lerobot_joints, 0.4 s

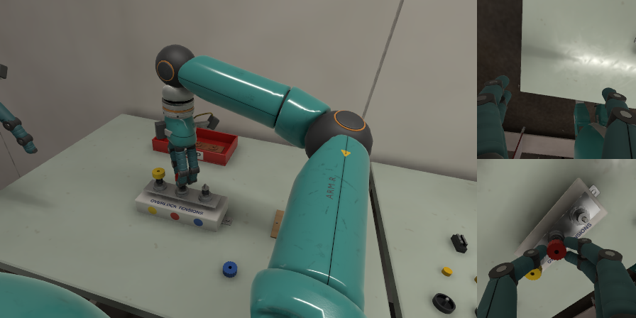R joints 125 46 -69 92 101 -99 -143, 507 -29 105, -1 1 -100, -78 -63 0, 22, tips 0 -21 146, 12 18 147, -12 18 146. L joints 150 98 -96 113 -64 101 -44, 431 318 180, 0 0 -100, 0 -100 0, 126, tips 0 75 145, 12 -74 147, -12 -74 147. Torso joints 340. Base. Camera 27 -204 482, 83 9 -55, 15 -99 6
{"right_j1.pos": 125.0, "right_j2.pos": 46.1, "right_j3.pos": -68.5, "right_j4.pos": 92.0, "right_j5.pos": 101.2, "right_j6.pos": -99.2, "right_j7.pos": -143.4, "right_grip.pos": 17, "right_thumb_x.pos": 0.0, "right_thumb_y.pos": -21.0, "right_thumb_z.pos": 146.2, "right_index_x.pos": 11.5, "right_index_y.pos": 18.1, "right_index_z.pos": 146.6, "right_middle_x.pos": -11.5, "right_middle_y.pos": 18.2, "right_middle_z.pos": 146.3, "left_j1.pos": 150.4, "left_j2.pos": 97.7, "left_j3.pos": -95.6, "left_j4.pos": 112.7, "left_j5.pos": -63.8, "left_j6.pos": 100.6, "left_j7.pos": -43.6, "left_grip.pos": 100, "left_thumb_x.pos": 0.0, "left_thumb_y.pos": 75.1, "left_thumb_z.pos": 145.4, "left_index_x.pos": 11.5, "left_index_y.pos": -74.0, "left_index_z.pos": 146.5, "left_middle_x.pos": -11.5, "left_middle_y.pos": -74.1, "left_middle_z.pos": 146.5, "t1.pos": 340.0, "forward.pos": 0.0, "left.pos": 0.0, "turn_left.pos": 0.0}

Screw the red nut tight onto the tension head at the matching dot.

{"right_j1.pos": 125.9, "right_j2.pos": 46.6, "right_j3.pos": -69.9, "right_j4.pos": 92.5, "right_j5.pos": 102.0, "right_j6.pos": -98.2, "right_j7.pos": -116.4, "right_grip.pos": 4, "right_thumb_x.pos": 0.0, "right_thumb_y.pos": -11.3, "right_thumb_z.pos": 142.4, "right_index_x.pos": 11.5, "right_index_y.pos": 13.7, "right_index_z.pos": 144.7, "right_middle_x.pos": -11.5, "right_middle_y.pos": 14.1, "right_middle_z.pos": 144.7, "left_j1.pos": 150.5, "left_j2.pos": 97.7, "left_j3.pos": -95.5, "left_j4.pos": 112.8, "left_j5.pos": -63.7, "left_j6.pos": 100.7, "left_j7.pos": -43.5, "left_grip.pos": 100, "left_thumb_x.pos": 0.0, "left_thumb_y.pos": 75.1, "left_thumb_z.pos": 145.4, "left_index_x.pos": 11.5, "left_index_y.pos": -74.0, "left_index_z.pos": 146.5, "left_middle_x.pos": -11.5, "left_middle_y.pos": -74.0, "left_middle_z.pos": 146.5, "t1.pos": 339.7, "forward.pos": 0.0, "left.pos": 0.0, "turn_left.pos": 0.0}
